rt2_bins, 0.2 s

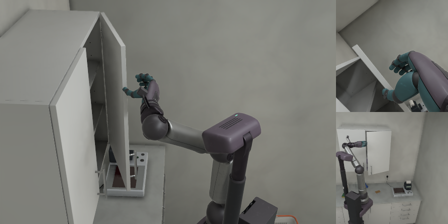R 353 194 1813, 99 -7 -12, -3 -96 29, 49, tips 14 15 124, 21 79 125, 4 79 125, -12 80 122, -27 82 109. Camera -453 1007 2428, 53 -66 -54, -77 -64 3

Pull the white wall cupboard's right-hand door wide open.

0 131 129 141 122 120 112 123 128 128 128 128 128 128 128 128 128 128 128 128 128 128 128
